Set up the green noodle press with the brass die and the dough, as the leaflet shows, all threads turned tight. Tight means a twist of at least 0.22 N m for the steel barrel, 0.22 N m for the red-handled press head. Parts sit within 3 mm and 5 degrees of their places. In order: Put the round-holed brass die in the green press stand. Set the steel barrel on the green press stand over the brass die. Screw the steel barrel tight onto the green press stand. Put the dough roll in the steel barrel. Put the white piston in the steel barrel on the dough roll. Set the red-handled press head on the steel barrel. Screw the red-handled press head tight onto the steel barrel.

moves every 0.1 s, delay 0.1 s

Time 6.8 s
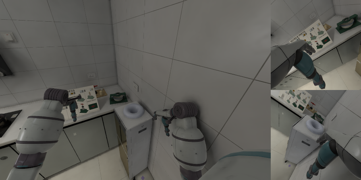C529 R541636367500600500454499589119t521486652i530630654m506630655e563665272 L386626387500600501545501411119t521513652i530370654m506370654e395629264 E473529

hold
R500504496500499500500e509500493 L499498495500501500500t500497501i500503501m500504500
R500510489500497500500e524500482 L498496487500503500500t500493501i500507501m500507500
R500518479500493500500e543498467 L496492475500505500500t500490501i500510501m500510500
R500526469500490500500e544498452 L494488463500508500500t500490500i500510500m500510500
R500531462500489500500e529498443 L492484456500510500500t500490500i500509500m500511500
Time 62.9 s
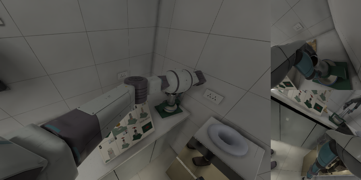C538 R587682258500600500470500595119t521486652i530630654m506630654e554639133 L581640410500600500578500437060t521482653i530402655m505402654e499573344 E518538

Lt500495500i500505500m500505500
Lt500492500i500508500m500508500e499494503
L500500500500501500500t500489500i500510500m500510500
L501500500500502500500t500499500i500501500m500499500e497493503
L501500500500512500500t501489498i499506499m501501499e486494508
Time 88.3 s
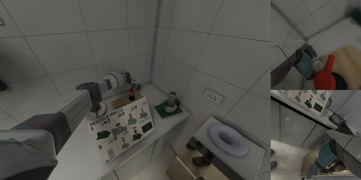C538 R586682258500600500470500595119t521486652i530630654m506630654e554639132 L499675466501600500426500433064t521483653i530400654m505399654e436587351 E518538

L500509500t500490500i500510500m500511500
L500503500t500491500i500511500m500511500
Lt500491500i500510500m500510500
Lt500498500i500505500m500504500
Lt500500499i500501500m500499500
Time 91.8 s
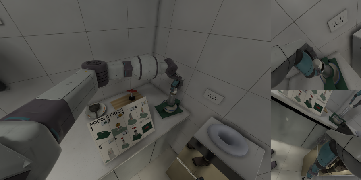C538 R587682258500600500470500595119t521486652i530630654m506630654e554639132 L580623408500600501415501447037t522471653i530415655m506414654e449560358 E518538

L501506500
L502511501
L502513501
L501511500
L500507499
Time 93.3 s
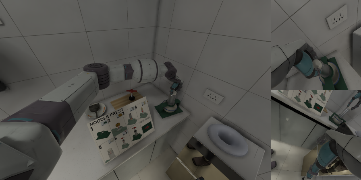C538 R586682258500600500470500595119t521486652i530630654m506630654e554639132 L581629408500600500415501447040t521473653i530413655m506412655e450563358 E518538

Lt500506500i500492500m500493500
Lt500505500
hold
hold
L497493501t500502500i500499500m500499500
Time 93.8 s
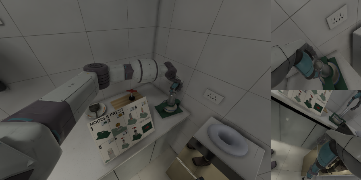C538 R586682258500600500470500595119t521486652i530630654m506630654e554639132 L581629408500600500415501447053t521479653i530405655m506405655e450563358 E518538

L491486503500499500500t501505500i500495500m500495500
L478484509500496500500t501506500i500494500m500494500e480489501
L464490514500493500500t500505500e471491501
L455496518500490500500e464494499
L451501520499487500500t500501500e463498498
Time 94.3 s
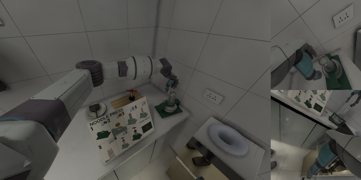C538 R586682258500600500470500595119t521486652i530630654m506630654e554639133 L567624414500600501421501439066t521485653i530399655m506399655e438559358 E518538

L451504520499486500500e464499496
L451507520500485500500e466501495
L452507520500485500500e468501494
L452509519500485500500e470502494
L452511519500485501500e471503494
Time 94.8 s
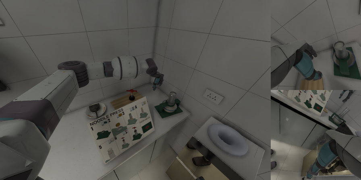C538 R587682258500600500470500595119t521486652i530630654m506630654e554639133 L541627424501600500440501420066t521485653i530399655m506399655e420560355 E518538

L452511519500485501500e473503493
L452511519500486500500e474503492
L452510520500486500500e476502492
L452513519500485501500e478504492
L453515519500485501500e480505493
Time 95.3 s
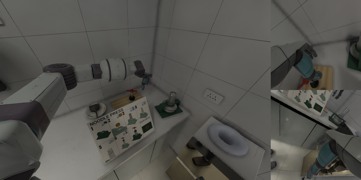C538 R587682258500600500470500595119t521486652i530630654m506630654e554639133 L518632433501600500461500408066t521485653i530399655m506399655e409561352 E518538

L453515519501485500500e481505492
L454517518500486500500e483506492
L459519516500489500500e487506493
L465521515500493501500
L478520509
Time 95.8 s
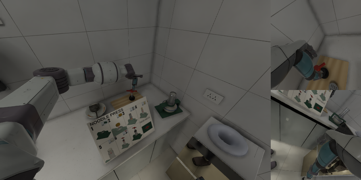C538 R587682258500600500470500595119t521486652i530630654m506630654e554639133 L493643443501600500485500401066t521485653i530399655m506399655e399565347 E518538

L489515505501499500500
L496508502501499500500
hold
hold
L501509499t500498500i500502500m500502500
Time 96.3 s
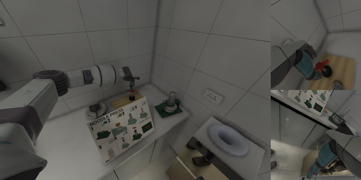C538 R587682258500600500470500595119t521486652i530630654m506630654e554639133 L490647445501600501487501401066t521485653i530399655m506399655e398567347 E518538

L501518499t500494500i500505500m500506500
L500523499t500491500i500508500m500509500
L500519500t500489500i500510500m500510500
L500512500t500489500i500511500m500510500
Lt500490500i500511500m500511500
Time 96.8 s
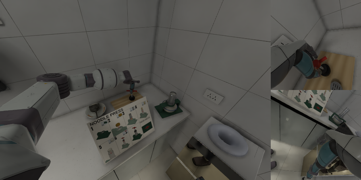C538 R587682258500600500470500595119t521486652i530630654m506630654e554639132 L490656444500600500487500401042t522473653i530411655m506411655e400571346 E518538

Lt500491500m500506500
Lt500496500m500506500
Lt500497499i500506499m500502499
Lt501487496i499513496m500506497
L501499500t502476492i499518494m501508496
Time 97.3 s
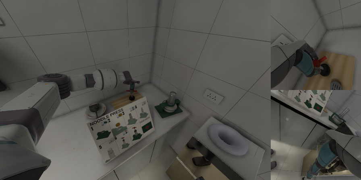C538 R587682258500600500470500595119t521486652i530630654m506630654e554639133 L490656445501600501487501401030t521469653i530418655m505418654e400571346 E518538

L501492499t503473492i499518494m501508497e499493502
L503481499t503472491i500518494m501509497
L509467497500499500500t503472492
L517460493500498500500
L526457489500496500500e510483507
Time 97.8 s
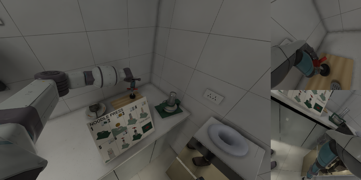C538 R587682258500600500470500595119t521486652i530630654m506630654e554639132 L493646443501600501488501401029t521468653i531419655m506419654e399568347 E518538

L533460487499494501500e517483510
L538464485499494501500e523485511
L541468484499494500500e526488511
L543468484500494500500t504474492e530488511
L544471483500493501500e534489512
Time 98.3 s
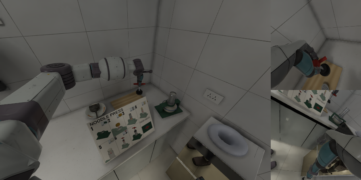C538 R587682258500600500470500595119t521486652i530630654m506630654e554639133 L511627436501600501498501400029t521468653i531419655m506418654e407560351 E518538

L545474482500493501500e536490511
L546475482500494500500e538490510
L546474482500494500500e540489509
L546477481499494501500e543490508
L546478481500494501500e545491506
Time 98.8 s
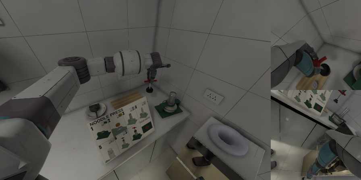C538 R586682258500600500470500595119t521486652i530630654m506630654e554639132 L537612426501600500511500401029t521468653i531419655m506419654e431554358 E518538

L547477482500494500500e546490504
L547478482500494500500e547490502
L547481481500494500500e549491501
L548481481500494500500e550490499
L548483481500494501500e551490496
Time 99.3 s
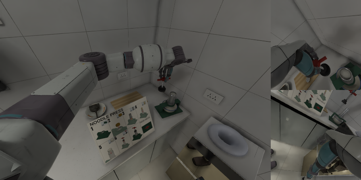C538 R587682258500600500470500595119t521486652i530630654m506630654e554639132 L560602417501600500521500402029t521468653i531419655m506419654e450550359 E518538

L546487482500496501500e548493494
L541492483501497500500e542496493
L528501489e528500494
L515507494
L504506498
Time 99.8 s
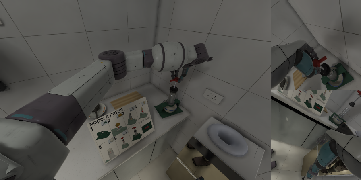C538 R586682258500600500470500595119t521486652i530630654m506630654e553639133 L580599409500600501527501404029t521468653i531419655m506419654e474548356 E518538

hold
L499499500
hold
hold
hold
